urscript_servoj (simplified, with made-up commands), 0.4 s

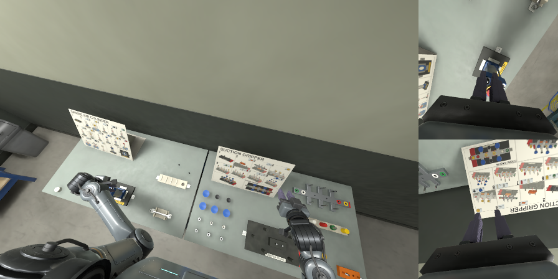R joints -38 12 11 136 -20 -51 26, 363 -300 314, 71 0 -71, 0 100 -1, 30. L joints -4 -7 64 102 13 -94 26, 172 566 170, 0 0 -100, -97 -22 0, 13. Torso joints 700. Base. Head 15 64. Camera 220 16 992, 42 11 -90, 26 -97 0
right: servoj([-0.6713, 0.2095, 0.2001, 2.3764, -0.3572, -0.8896, 0.4607])
right: rq_move(174)
left: servoj([-0.0745, -0.1194, 1.1112, 1.7852, 0.2247, -1.6430, 0.4587])
left: rq_move(220)
set_torso([0.700])
set_base([0.000, 0.000, 0.0000])
set_head([0.2622, 1.1171])

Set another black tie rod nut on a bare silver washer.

left: servoj([-0.0921, -0.0403, 0.9720, 1.7260, 0.6629, -1.6543, 1.1265])
set_base([0.000, 0.000, 0.0001])
set_head([0.2638, 1.1173])
